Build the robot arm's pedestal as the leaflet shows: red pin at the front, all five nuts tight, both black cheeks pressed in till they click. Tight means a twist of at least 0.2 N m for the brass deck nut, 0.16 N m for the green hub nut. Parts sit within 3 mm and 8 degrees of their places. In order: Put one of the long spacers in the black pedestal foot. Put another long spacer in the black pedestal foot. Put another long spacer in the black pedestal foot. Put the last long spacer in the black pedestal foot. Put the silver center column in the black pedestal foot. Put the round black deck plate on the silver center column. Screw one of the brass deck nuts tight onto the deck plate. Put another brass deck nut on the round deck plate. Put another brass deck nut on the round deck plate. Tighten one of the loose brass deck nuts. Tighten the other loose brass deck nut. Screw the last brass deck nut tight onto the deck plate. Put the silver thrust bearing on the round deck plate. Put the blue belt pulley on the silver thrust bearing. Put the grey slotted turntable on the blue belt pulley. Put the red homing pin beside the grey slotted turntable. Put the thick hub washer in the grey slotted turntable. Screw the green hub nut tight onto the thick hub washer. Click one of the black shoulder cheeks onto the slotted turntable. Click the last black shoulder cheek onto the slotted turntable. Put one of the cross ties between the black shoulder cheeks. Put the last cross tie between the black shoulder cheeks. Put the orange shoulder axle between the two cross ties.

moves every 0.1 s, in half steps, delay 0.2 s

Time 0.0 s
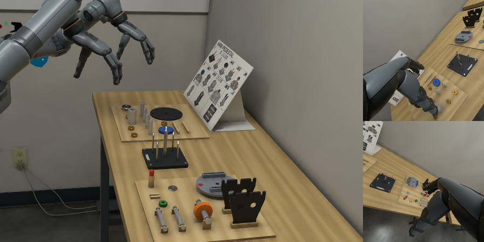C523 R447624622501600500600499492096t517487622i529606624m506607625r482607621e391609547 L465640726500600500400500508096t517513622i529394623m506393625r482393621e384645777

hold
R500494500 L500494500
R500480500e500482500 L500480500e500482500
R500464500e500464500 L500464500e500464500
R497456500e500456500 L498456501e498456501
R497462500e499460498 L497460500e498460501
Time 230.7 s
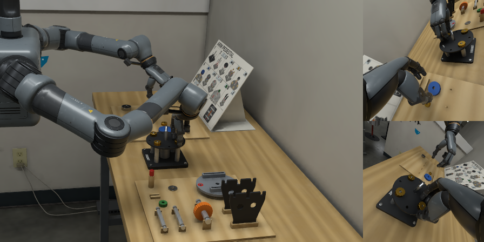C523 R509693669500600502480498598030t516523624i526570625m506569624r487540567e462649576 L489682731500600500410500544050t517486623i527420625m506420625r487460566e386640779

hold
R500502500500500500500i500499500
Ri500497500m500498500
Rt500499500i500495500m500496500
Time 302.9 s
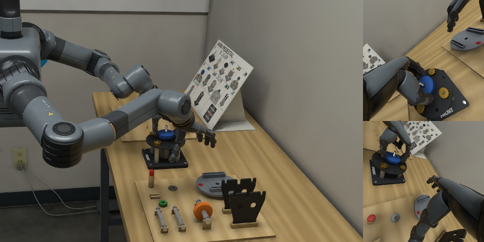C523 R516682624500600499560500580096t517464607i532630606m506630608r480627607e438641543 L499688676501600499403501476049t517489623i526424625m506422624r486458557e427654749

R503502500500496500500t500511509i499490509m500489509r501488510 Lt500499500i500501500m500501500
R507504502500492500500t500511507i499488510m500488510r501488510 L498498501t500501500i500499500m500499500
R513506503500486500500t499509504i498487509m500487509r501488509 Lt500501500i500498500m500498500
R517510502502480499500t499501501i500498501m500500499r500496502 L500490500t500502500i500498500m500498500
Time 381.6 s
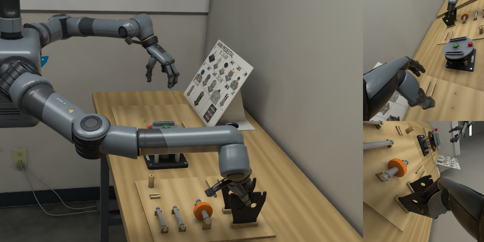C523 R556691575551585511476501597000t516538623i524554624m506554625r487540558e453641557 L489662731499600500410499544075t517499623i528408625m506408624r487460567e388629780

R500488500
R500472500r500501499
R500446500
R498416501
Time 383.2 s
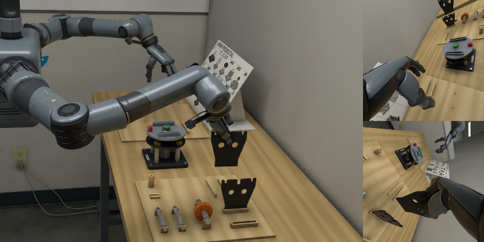C523 R539658607552585511477501597000t516538623i524555624m506554624r487542557e443630544 L489662731499600500410499544075t517499623i528408625m506408624r487460567e388629780

R446490593e507490505
R445488594500498500500
R445490594
R446490593
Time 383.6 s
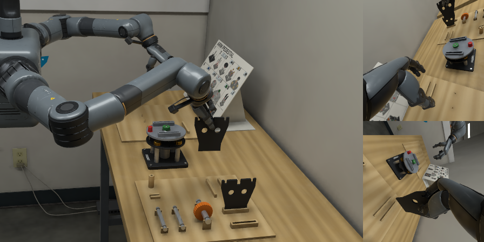C523 R527656627552585511477501597000t516538623i524555624m506554624r487542557e444628545 L489662731499600500410499544075t517499623i528408625m506408624r487460567e388629780

R445490591
R445490591
R445490594501498502500
R446490593
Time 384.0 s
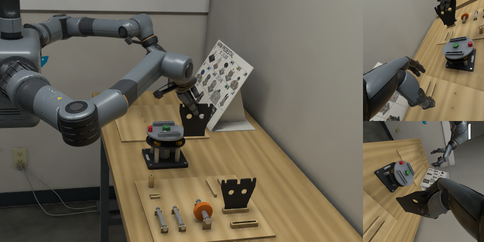C523 R516654647552585511476502597000t516538623i524555624m506554624r487542557e450630550 L489662731499600500410499544075t517499623i528408625m506408624r487460567e388629780

R446490593
R445490591502498499500
R448492586
R454494576
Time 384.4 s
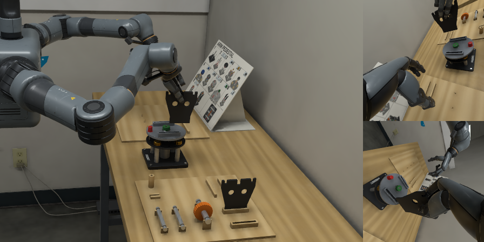C523 R505652668551585512476501597000t516538623i524555624m506554624r487542557e458633561 L489662731499600500410499544075t517499623i528408625m506408624r487460567e388629780

R464508560
R473532545e512514531
R481546528
R490542513
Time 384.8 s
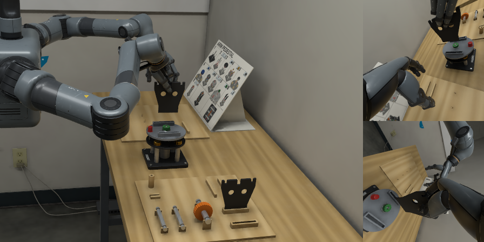C523 R497652682551585512475501597000t516538623i524555624m506554624r487542557e463634570 L489662731499600500410499544075t517499623i528408625m506408624r487460567e388629780

R495528504
hold
R500502500
hold
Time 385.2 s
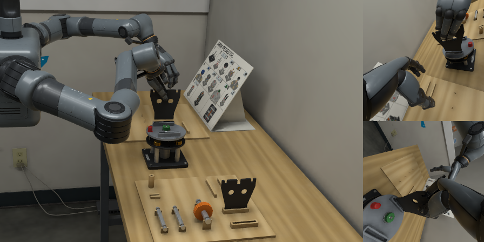C523 R495661686551585513475501597000t516538623i524555624m506554624r487542557e464638572 L489662731499600500410499544075t517499623i528408625m506408624r487460567e388629780

hold
hold
R499500498500498500500
R500502500500496500500
R500504500499496498500
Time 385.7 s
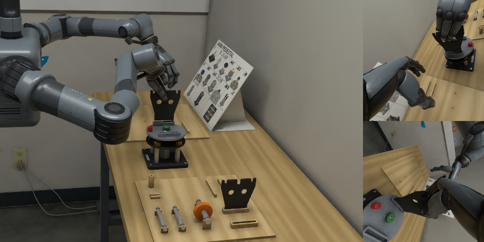C523 R495661686551585513474501597000t516538623i524555624m506554624r487542557e463638572 L489662731499600500410499544075t517499623i528408625m506408624r487460567e388629780

R498504501497496500500
R498504501498494501500
R498504501500494500500t506531484i499483492r500501500
R499504498
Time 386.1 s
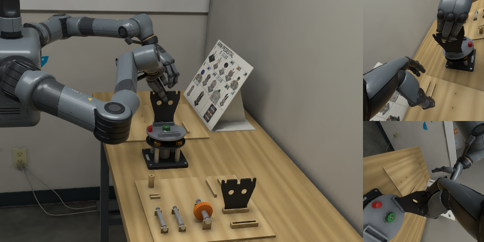C523 R495662687551585514471502596000t516538623i524555624m506554624r487542557e464638572 L489662731499600500410499544075t517499623i528408625m506408624r487460567e388629780

R499504498
R500506500
R500508500
R500508500
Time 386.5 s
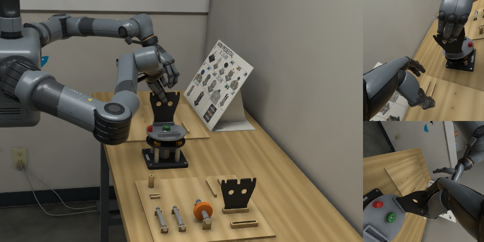C523 R494663686551585515470502595000t517538623i524555624m506554624r486543557e463639572 L489662731499600500410499544075t517499623i528408625m506408624r487460567e388629780

R500506500
hold
hold
hold
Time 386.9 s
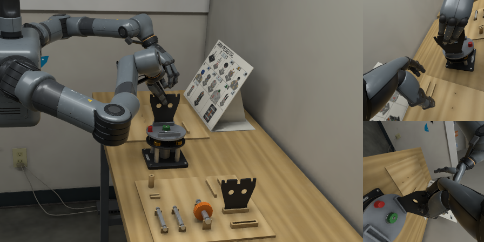C523 R495665686551585515470502595000t517538623i524555624m506554624r486543557e463639572 L489662731499600500410499544075t517499623i528408625m506408624r487460567e388629780

R497508500
R497514500
R497516500
R499516498
R500520497
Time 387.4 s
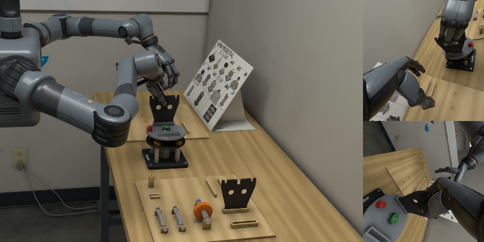C523 R494666687551584515469501595000t517538623i524555624m506554624r486543557e463640571 L489662731499600500410499544075t517499623i528408625m506408624r487460567e388629780

R502524499
R502526499
R503528497
R503528497t505532485i499484493m500484491
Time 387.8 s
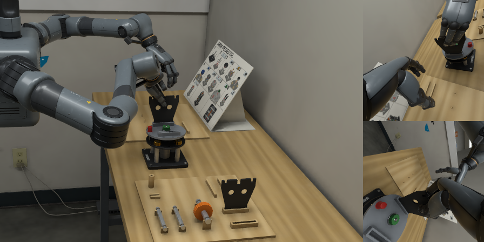C523 R494667687552584516469501595000t516538623i524554624m506554624r486543557e463641571 L489662731499600500410500544075t517499623i528408625m506408624r487460567e388629780

hold
R503520495
R505514496
R505508496
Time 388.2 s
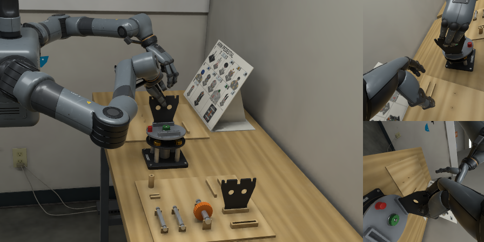C523 R494667687552584516469501595000t515538623i524555624m506554624r486543557e463641571 L489662731499600500410500544075t517499623i528408625m506408624r487460567e388629780

R503502497
R503498497
R502496499
hold
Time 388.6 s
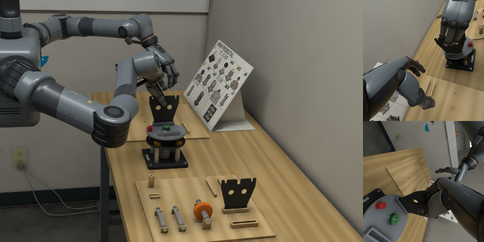C523 R494666687551585515469502595000t516538623i524555624m506554625r486543557e463641572 L489662731499600500410499544075t517499623i528408625m506408624r487460567e388629780

hold
R500494500502500499500
R500490500502502499500
hold
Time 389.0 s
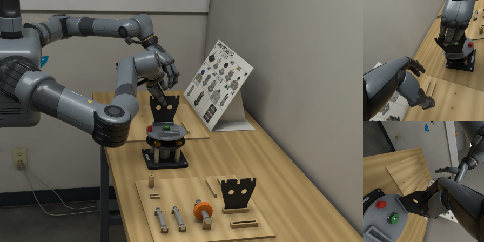C523 R494666686551585515470501595000t516538623i524555625m506554625r486543557e463640571 L489662731499600500410499544075t517499623i528408625m506408624r487460567e388629780

hold
hold
Rt503525489i499487494m500487493
R497492503t501509497i500496498m500496498
Rt500499500i500501500m500501500
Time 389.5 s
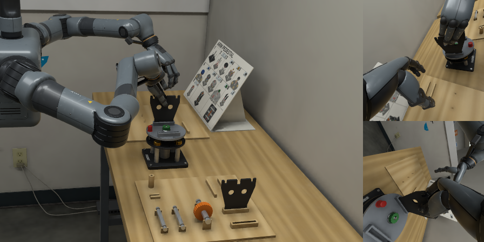C523 R495666686551585515471501596000t517538623i524555624m506554625r486543557e463640571 L490662731499600500410499544075t517499623i528408625m506408624r487460567e388629780

R497488503t500499500i500501500
R496474501t499499499i500502500m500502499
R497462497t499499500i500503500m500503500
R502448496t500496499i501506500m500507500r500499501
R503442495t500490500i501511500m500512500r500499505
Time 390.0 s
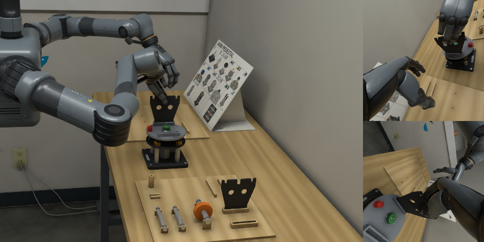C523 R494661687552584515470501595005t517535623i524557624m506556624r486543557e464638572 L489662731499600500410499544075t517499623i528408625m506408624r487460567e388629780

R510462484500500503500t500490500i501510500m500511500r500497507
R519490469r500498507
R532508454498500504500r500499505
R540516439499502506500r500500503
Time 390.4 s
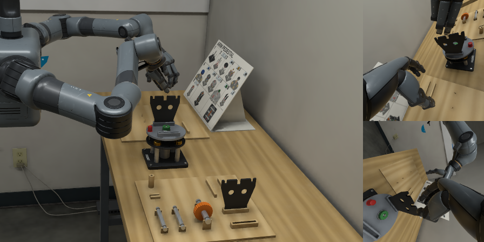C523 R496652684551585515470501595025t516526623i525567624m506567624r487541562e463634570 L489662732499600500410499544075t517499623i528408625m506408624r487460567e388629780

R549520424498502507500r500500502
R556522416498502507500
R559522411498502507500e469488453
R561524410496502508500
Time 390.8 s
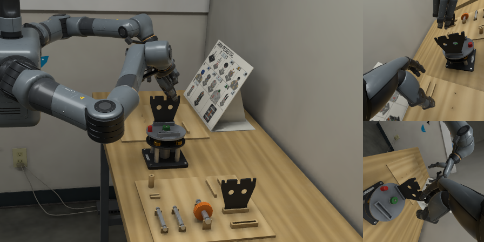C523 R505656670547587514471501596028t516524623i526569624m506569625r487540566e457634560 L489662731499600500410499544075t517499623i528408625m506408624r487460567e388629780

R561522410496502508500
R561524410496502508500
R561524410496502508500
R559524411496504508500
